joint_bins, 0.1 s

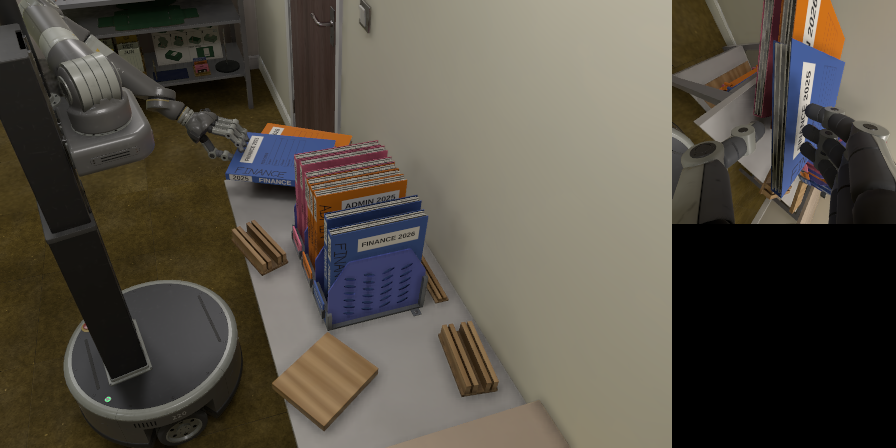R joints -102 80 -43 126 -27 12 140, 442 151 118, 65 -49 -58, 47 -35 81, 50, tips 0 -38 176, 30 36 178, 0 35 178, -30 36 178. Torso joints 867. Base. Camera -14 -1356 1181, 36 65 -67, 88 -48 1

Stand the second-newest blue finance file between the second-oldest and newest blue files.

130 130 127 128 129 125 128 85 128 128 128 128 128 128 128 128 128 128 128 128 128 128 128 128
